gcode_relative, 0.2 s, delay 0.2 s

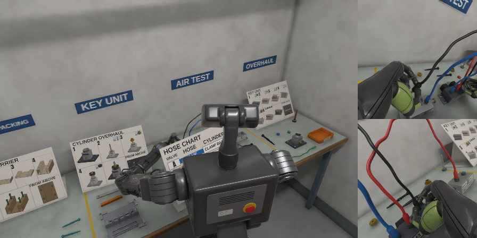R 708 -210 70, 65 59 -48, 73 -66 18, 1, tips 20 35 106, 19 57 106, 6 45 63, -10 43 55, -22 42 50. L 633 42 141, 20 -78 -60, -98 -18 -10, 2, tips 17 -35 106, 19 -57 107, 7 -45 62, -10 -43 56, -22 -41 51. Base. Camera -531 252 1055, 84 -14 -52, -20 -98 -5

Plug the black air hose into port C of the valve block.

T1 G91 G1 X0.0 Y0.0 Z0.0 A0.0 B0.0 C0.0 S0.0
T2 G91 G1 X0.0 Y0.0 Z0.0 A0.0 B0.0 C0.0 S0.0
